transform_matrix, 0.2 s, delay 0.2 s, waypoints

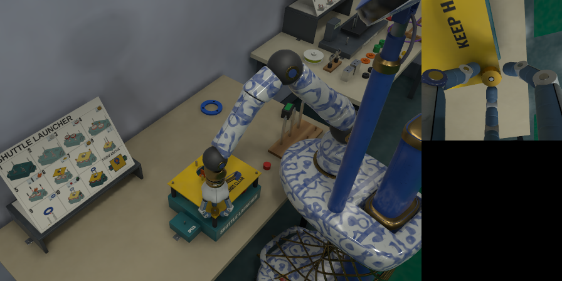R 207 422 901, -1 -1 -100, -84 54 1, 37, tips 0 -27 146, 23 13 147, -23 13 147. Base. Camera -418 936 2022, 56 -44 -70, -62 -78 0
matrix: -0.539 -0.842 -0.010 0.207 -0.842 0.539 -0.006 0.422 0.010 0.006 -1.000 0.901; gripper: 0.037; thumb: 0.000 -0.027 0.146; index: 0.023 0.013 0.147; middle: -0.023 0.013 0.147
base: 0.000 0.000 0.000

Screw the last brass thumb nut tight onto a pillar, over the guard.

matrix: 0.328 -0.945 -0.004 0.207 -0.945 -0.328 -0.010 0.422 0.008 0.008 -1.000 0.901; thumb: 0.000 -0.027 0.147; index: 0.022 0.013 0.147
